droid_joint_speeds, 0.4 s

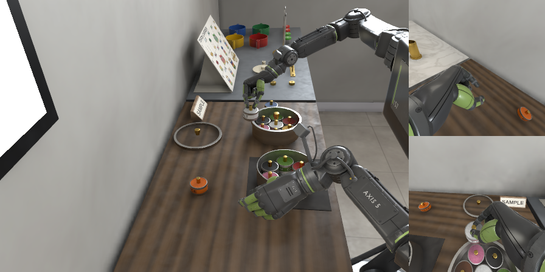R joints 97 81 -112 108 84 -25 54, 500 -311 137, 12 59 -80, 98 -21 0, 2, tips 15 34 124, 16 57 126, 7 45 63, -10 41 56, -22 42 51. L joints 41 65 -50 136 17 -78 134, 491 239 187, 61 -46 -64, -61 -79 -1, 13, tips 15 -27 124, 15 -66 125, 7 -44 74, -10 -40 66, -21 -39 60. Torso joints 465. Base. Camera 466 875 778, 15 -83 -54, -99 -13 -7

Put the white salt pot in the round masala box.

[0.07, -0.15, -0.10, 0.53, -0.83, -0.07, 0.89, 1.00, 0.000, 0.000, 0.000, 0.000, 0.000, 0.000, 0.000, 0.000, 0.000, 0.001, 0.004, -0.002, 0.000, 0.000, 0.000, 0.02, 0.00, 0.01, 0.01, 0.03, -0.02, -0.01, 0.86, 0.000, 0.000, 0.000, 0.000, 0.000, 0.000, 0.000, 0.000, 0.000, 0.000, 0.000, 0.000, 0.000, 0.000, 0.000, -0.009, 0.000, 0.000, 0.000]
